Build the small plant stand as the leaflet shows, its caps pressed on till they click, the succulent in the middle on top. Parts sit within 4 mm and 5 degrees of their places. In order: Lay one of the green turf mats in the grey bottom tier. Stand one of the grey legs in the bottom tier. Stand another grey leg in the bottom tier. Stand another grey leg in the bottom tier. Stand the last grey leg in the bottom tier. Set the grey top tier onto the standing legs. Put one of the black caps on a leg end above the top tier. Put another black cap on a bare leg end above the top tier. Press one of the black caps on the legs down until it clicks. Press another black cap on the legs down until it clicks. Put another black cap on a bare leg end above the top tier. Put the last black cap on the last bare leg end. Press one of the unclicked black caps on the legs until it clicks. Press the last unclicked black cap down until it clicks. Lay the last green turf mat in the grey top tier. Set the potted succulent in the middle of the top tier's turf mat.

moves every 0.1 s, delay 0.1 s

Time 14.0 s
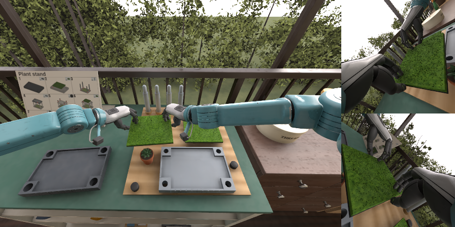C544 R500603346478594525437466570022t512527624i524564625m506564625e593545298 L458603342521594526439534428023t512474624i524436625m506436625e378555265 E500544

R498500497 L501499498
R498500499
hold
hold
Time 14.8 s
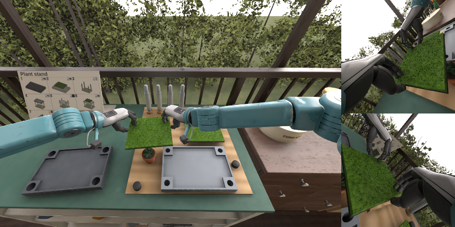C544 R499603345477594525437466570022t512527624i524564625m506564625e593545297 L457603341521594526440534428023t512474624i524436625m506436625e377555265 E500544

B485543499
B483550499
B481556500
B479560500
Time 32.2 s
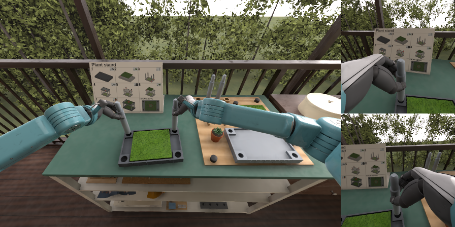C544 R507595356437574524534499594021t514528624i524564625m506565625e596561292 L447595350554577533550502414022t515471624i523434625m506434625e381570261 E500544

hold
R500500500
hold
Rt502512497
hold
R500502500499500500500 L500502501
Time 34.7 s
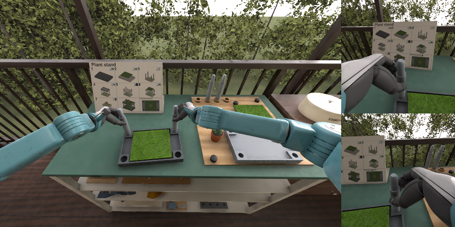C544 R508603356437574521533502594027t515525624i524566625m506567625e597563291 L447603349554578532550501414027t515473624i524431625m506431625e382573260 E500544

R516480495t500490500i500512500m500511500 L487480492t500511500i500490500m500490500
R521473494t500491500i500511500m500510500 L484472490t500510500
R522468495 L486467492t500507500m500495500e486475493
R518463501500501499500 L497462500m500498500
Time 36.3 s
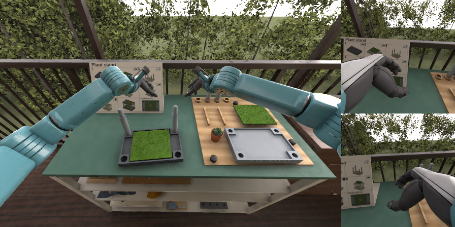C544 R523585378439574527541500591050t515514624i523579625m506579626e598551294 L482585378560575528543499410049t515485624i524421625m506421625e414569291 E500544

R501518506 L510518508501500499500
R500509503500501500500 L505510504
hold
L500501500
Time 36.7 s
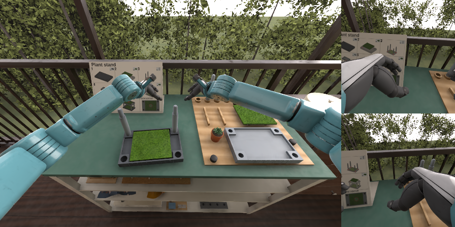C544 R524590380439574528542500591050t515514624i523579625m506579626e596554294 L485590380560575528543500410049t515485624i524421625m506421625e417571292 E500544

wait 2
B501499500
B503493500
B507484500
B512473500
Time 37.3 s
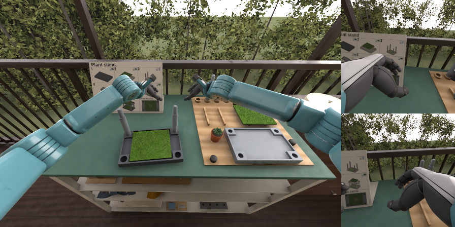C543 R524590380439574528542500591050t515514624i523579625m506579626e598554295 L485590380560574529543500410049t515485624i524421625m506421625e419572292 E500544

B517462500
B520454500
B523448501
B525444501
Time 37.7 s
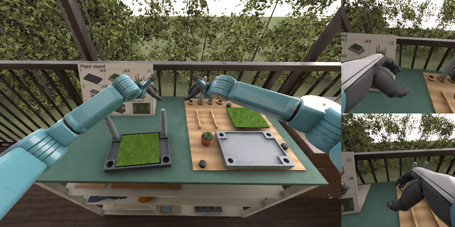C544 R524590380439574528542500591050t515514624i523579625m506579626e600554296 L485590380560574529543500410049t515485624i524421625m506421625e421572293 E500544

B526442500
B526441500
B525443500
B523447500
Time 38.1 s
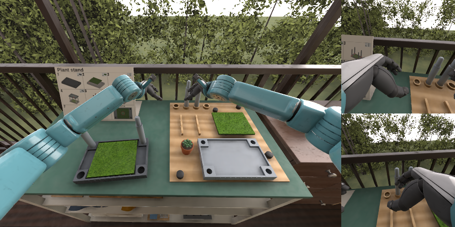C544 R524590380439574528542500591050t515514624i523579625m506579626e599554296 L485590380560575529543500410049t515485624i524421625m506421625e420572293 E500544

B521454500
B517462501
B513470501
B509480500
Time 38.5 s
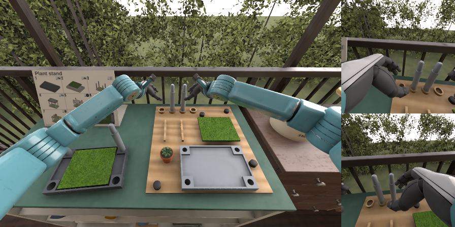C544 R523590380439574528542500591050t515514624i523579625m506579626e597554295 L485590380560575528543500410049t515485624i524421625m506421625e418571292 E500544

B504491500
hold
hold
hold
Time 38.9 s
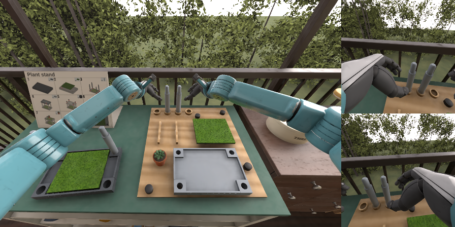C544 R524590380439574528542500591050t515514624i523579625m506579626e597554294 L485590380560575529543500410049t515485624i524421625m506421625e418572292 E500544

hold
hold
hold
R501500512 L501500512
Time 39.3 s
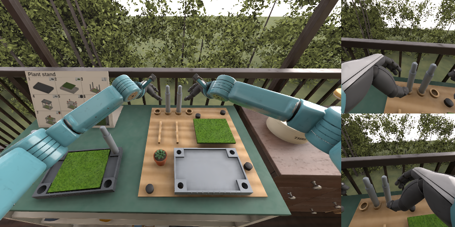C544 R524590380439574528542500591050t515514624i523579625m506579626e596554294 L485590380560574529543500410049t515485624i524421625m506421625e417572292 E500544

R501501525 L503501524
R497506528 L507506528
R492512523 L510511523
R487517516 L514517516
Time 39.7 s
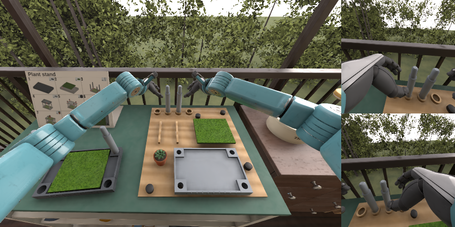C544 R523591389439574527541500591050t515514624i523579625m506579626e588554298 L487592389560575528543500410049t515485624i524421625m506421625e426569295 E500544

R484520511 L517520511
R485519507 L516519508
R488515506 L512515506
R491511504 L509511504
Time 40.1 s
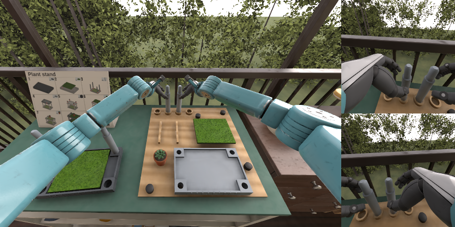C544 R517599393439574528541500591050t515514624i523579625m506579626e579558300 L493599393560575528543500410049t515485624i524421625m506421625e435570297 E500544

R493508503 L506508503
R496505502 L505505502
R497503501 L502503501
hold
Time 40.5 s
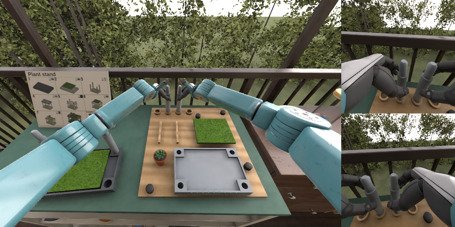C544 R514602395439574528542500591050t515514624i523579625m506579626e576559300 L496602395560575528543500410049t515485624i524421625m506421625e438570297 E500544

L501501500
L501500500
hold
hold
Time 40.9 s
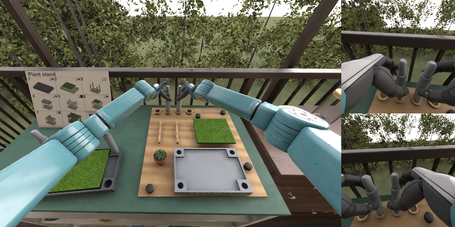C544 R514602395439574528542500591050t515514624i523579625m506579626e576559300 L496603395560575529543500410049t515485624i524421625m506421625e438570297 E500544

hold
Rt500503500i500497500m500497500 Lt500497500i500503500m500502500
Rt500509500i500492500m500491500 Lt500491500i500508500m500508500
Rt500512500i500488500m500488500 Lt500488500i500512500m500512500
Rt500511500i500488500m500487500 Lt500489500i500511500m500512500
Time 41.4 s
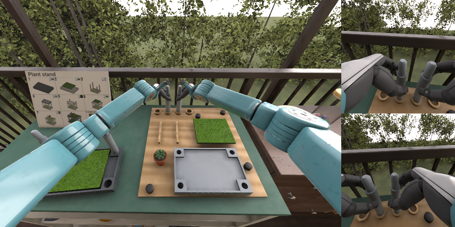C544 R514602395439574528542500591034t515522624i523571625m506571626e576559300 L496603395560574529543500410034t515478624i524429625m506428625e438570297 E500544

Rt500510500i500490500m500494500 Lt500490500i500510500m500510500
Rt500503500i500495500m500494500 Lt500498500i500501500m500501500
Rt500502499i500499500m500497499 Lt501494498i499502499m500501499
Rt501507498i500498499m500495498 Lt501489496i499504498m500503497
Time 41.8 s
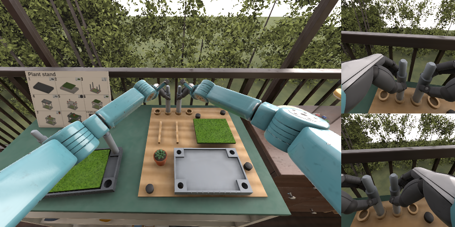C544 R514602395439574528542500591024t515526625i524564626m507565626e576559300 L496603395560574529543500410024t515473624i524434625m506434625e438570297 E500544

Rt501513496i499496498m500494497 Lm500505498
Ri499495498 L500500500t501489497i499507498m500507498
R500500500t501514496i499493498m499492497
Rt501513497
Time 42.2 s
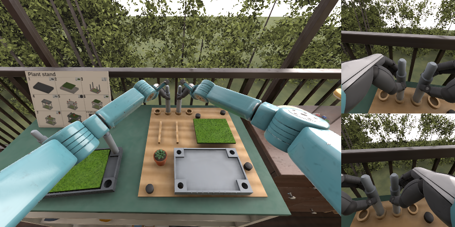C544 R514602395439574528542500591022t515528624i524564625m507565626e576559300 L496603395560575529543500410022t515472624i524434625m507435625e438570297 E500544

hold
hold
R500488500t501512497i499495499m500493498e503491502 L499488500
R500476498t501510498i500496499m500494498e507485503 L497476498
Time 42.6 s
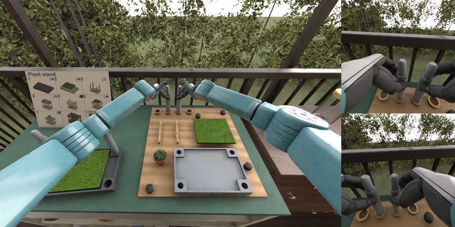C544 R514601395439574528542500591022t515527624i524564625m506564625e577558300 L496601395560575528543500410022t515472624i524435625m507435625e438569297 E500544

R500469492 L490469490
R499471484500499500500 L481471482500499500500e467499496
R498471479500498500500i499496499 L474472476e460500493
R498471476t501511497 L470473472500499500500e458499490
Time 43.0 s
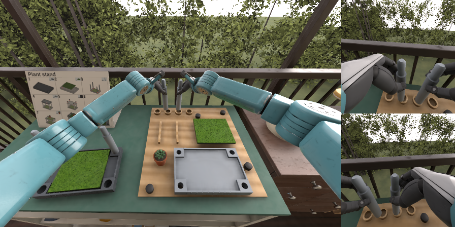C544 R514589389439574527541500591022t515527624i524563625m506565626e584553300 L489589388560574530544500410022t515472624i524435625m507435625e426568296 E500544

R498472475499498500500t501513497i499495499m500493498 L469473470499498500500
R498472475t501514496i499494498m500492497 L468472471
R498472475500498500500 L468471471499499500500
R498472475500498500500 L468472471500499500500
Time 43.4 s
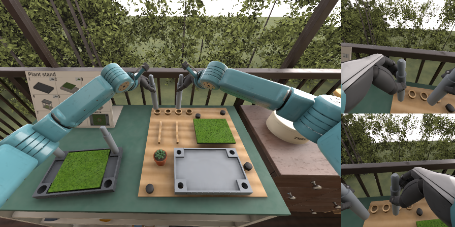C544 R513577378438574526539500592021t515527624i524563625m507564626e591548298 L476577376559574531546500411022t515472624i524435625m507435625e410567290 E500544

R498471475500498500500t501513497e512485497 L469472470500499500500
R497471475499498500500e511483497 L469472471499498500500
R498472476499498500500e509484497 L468471471
R498472476500498500500 L469472472499499500500
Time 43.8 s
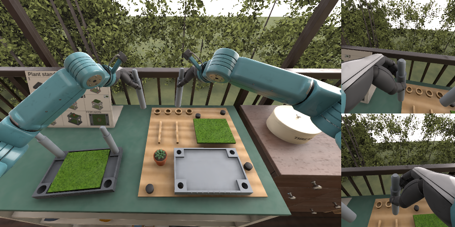C544 R512565368438574524536500593022t515527624i524563625m507564626e595542297 L463565364558574532549500413022t515472624i524435625m507435625e397563284 E500544

R498474477500498500500t501512497i499496499m500493498 L471474473500499500500
R498478480t501510498m500494498 L475478477500499500500
R499483485 L481483483499499500500
R499488490500499500500 L487488488
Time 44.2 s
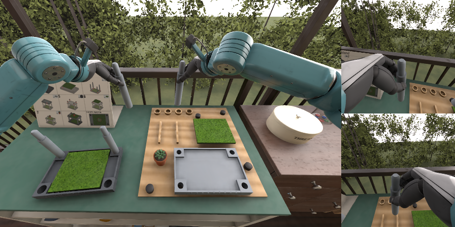C544 R511555359437574523535500594022t515527624i524564625m507564626e598538296 L452556354558574533550500413022t515472624i524435625m507435625e388558277 E500544

R500494495 L493493493
R500498498 L497498498500500500500
Le498497499
hold
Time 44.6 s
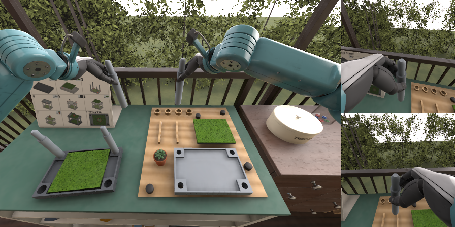C544 R511554358437574523534500594022t515527624i524564625m507564626e598537295 L450554352558574533550500413022t515472624i524435625m507435625e386557276 E500544

hold
hold
B498502500
B493507500
B487514500
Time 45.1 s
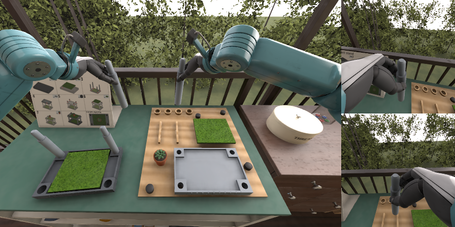C544 R511554358437574523534500594022t515527624i524564625m507564626e597537295 L450554352558575533550500413022t515472624i524435625m507435625e385557275 E500544

B479521500
B473528500
B467534500
B462539500
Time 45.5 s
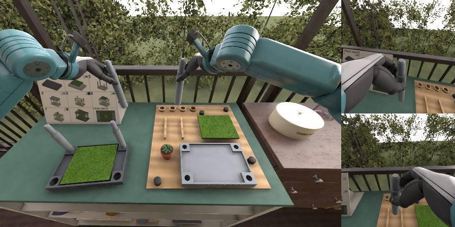C544 R511554358437574523534500594022t515527624i524564625m507564626e596537293 L450554352558575533550500413022t515472624i524435625m507435625e383557274 E500544

B458543500
R499499499 B456546500
B454548500
B453548500
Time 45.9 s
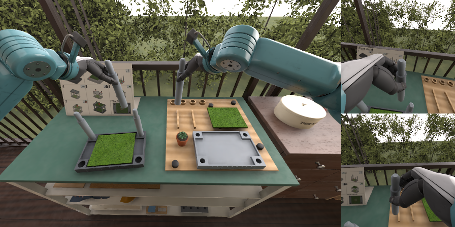C544 R511554358437574523534500594022t515527624i524564625m507564626e595537293 L450554352558574533550500413022t515472624i524435625m507435625e383557273 E500544

B453548500
B455546500
B458543499
B462540499
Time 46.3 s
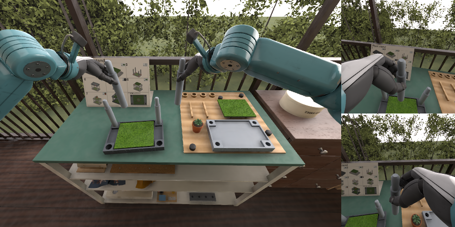C543 R511554358437574523534500594022t515527624i524564625m507564626e596537294 L451554352558574533550500413022t515472624i524435625m507435625e384557274 E500544

B466535500
B472529500
B478523500
B484516500
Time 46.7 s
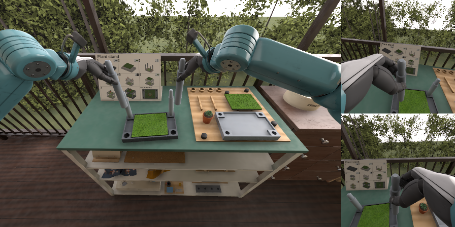C543 R511553358437574523534500594022t515527624i524564625m507564626e598537295 L451554352558574533550500413022t515472624i524435625m507435625e385557275 E500544

Ri500497500 B491509500
hold
hold
hold
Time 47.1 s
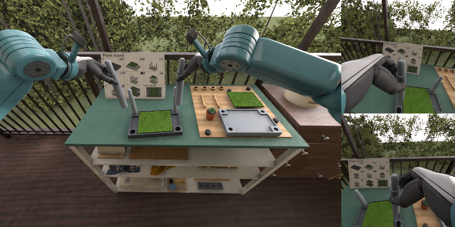C543 R511554358437574523534500594022t516527624i524564626m507565626e598537296 L451554352558574533550500413022t515472624i524435625m507435625e386557276 E500544

hold
hold
R500513500 L500513500
R500527501 L501526501500500501500
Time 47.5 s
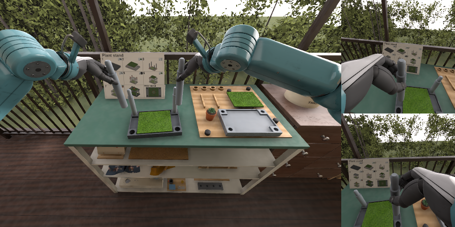C544 R511554358437574523534500594022t516527624i524564626m507565626e598538296 L451554352558574533550500413022t515472624i524435625m507435625e386558275 E500544

R500535501 L500534500
R500535500500500499500 L500535500500500501500
R500536500e501516498 L500536500
R500536500e501516497 L500536500500500501500
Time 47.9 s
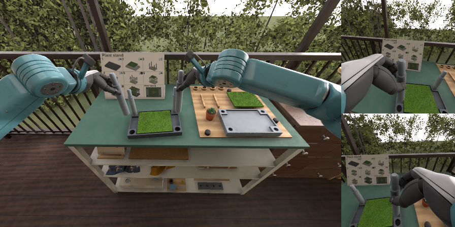C544 R511568358438575523534500594022t516527624i524564626m507565626e599546295 L451568353557575533550500413022t515472624i524435625m507435625e385564271 E500544

R500536501e500517497 L500536500
R500536501500500499500 L500536500500500501500
R500535500 L500536500499500502500
R500534500 L500533500
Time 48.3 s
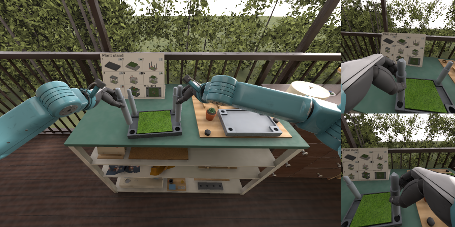C544 R511584359438575523534499594022t516527624i524564626m507565626e599554293 L451584353556576533550501413022t515472624i524435625m507435625e385570267 E500544

R500526500 L500526500
R500517500 L500517500
R500509500 L500509500
R500506501 L500506500
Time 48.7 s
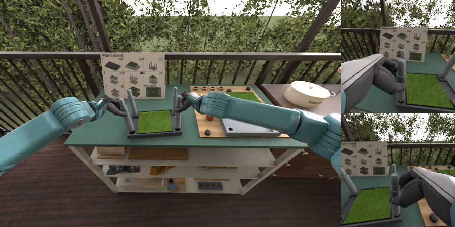C544 R511594359439576523534499594022t516527624i524564626m507565626e598559292 L451594353555577532550501413022t515472624i524435625m507435625e385573265 E500544

R500503501 L500503500e499498501
Re500497501
hold
hold
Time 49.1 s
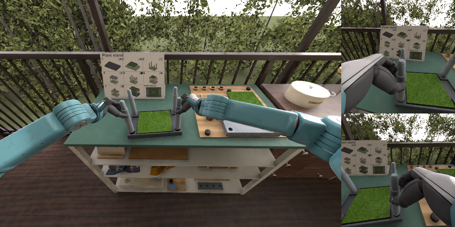C544 R511595359439576523534499594022t516527624i524564626m507565626e598558292 L451595353555577532550501413022t515472624i524435625m507435625e385572265 E500544

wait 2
Ri499496499
R500501499 L500501500
R500505500 L501506500500500501500
R501511500 L501511501
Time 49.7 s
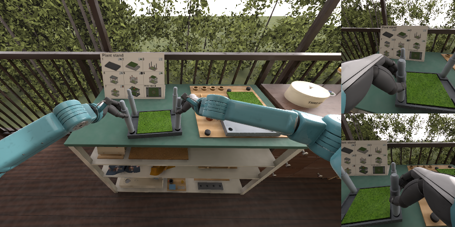C544 R511595359439576523534499594022t516527624i524564626m507565626e598559292 L451595353555577532550501413022t515472624i524435625m507435625e385573265 E500544

R500513500 L501513501
R500514500 L500513500
R500514500 L499514499500499500500
R500513500 L499513500
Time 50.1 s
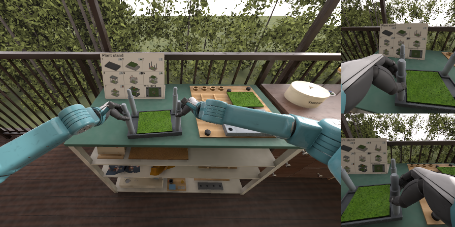C544 R511601359439576523534499594022t516527624i524564626m507565626e598562291 L451601353554577532550501413022t515472624i524435625m507435625e386575264 E500544

R500509499 L500508500
hold
L500501500
Rt500512497i499495498m499493497
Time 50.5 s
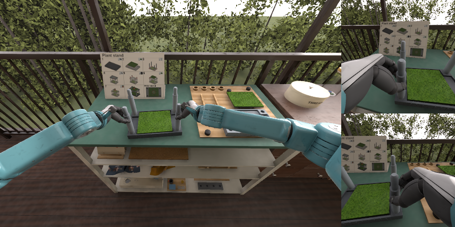C544 R511603359438575523534499594022t516527624i524564626m507565626e597563291 L451603353554577533551501414022t515472624i524435625m507435625e386576263 E500544

Rt500513497i499494498m499492497
Rt500507499i500497500m500496499 Lt500495499i500503500m500503499
R501500500t501500500i500500501m501500500 L500500500t499500500i500501500m500501500
Rt500499500i500501500m500501500 Lt500501500i500499500m500499500
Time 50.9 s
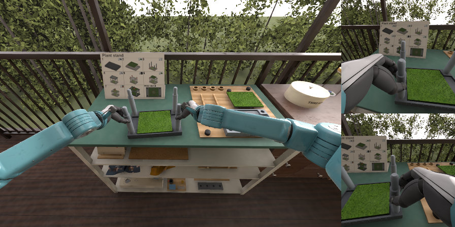C544 R511603359439575523534499594022t516527625i524564626m507565626e597563291 L451603353554577533551501414023t515472624i524434625m507435625e386576263 E500544

Rt500498500i500502500m500502500 L499499500t500501500i500498500m500498500
R501499500t499498500i500503500m500502500 Lt500502500i500497500m500497500
Rt500498500i500503500m500503500 L499499500t500502500i500497500m500497500
R505493499t499493500i500509500m500508500 L496493497t500508500i500492500m500491500
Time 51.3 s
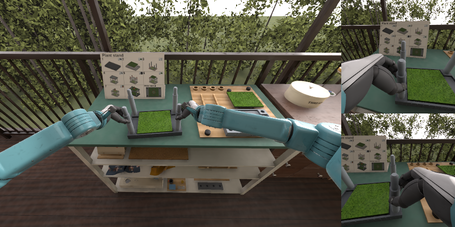C544 R512603359439576523534499594027t516524625i524567626m507567626e598563291 L450603353554577533551501414028t515475624i524432625m507432625e386576263 E500544

R512484496t499489499i500513499m500512499 L489484493t500510500i500490500m500489500
R518475492500499499500t499492499i500510499e519482494 L485475490t500509500
R521470490500499498500t500496500e522478493 L484470490500501501500
R520466487501497495500e521475493 L493466494499503502500i500498500
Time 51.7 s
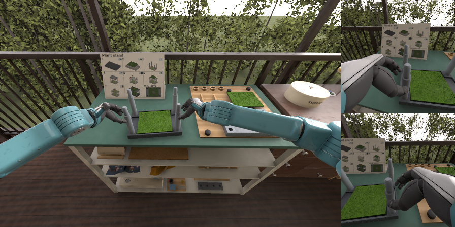C544 R517596356439576522533499594049t515515624i524579625m507578625e605557289 L446596350554577533551501414048t515484624i524422625m507421625e381570260 E500544

R515462483502495491500e517472495 L509462501497505503500
R510464479502492486500m499500500 L525463508495508505500
R507470476502490483500 L537470514494510507500
R506480473503488480500 L544481517493512508500e536491548
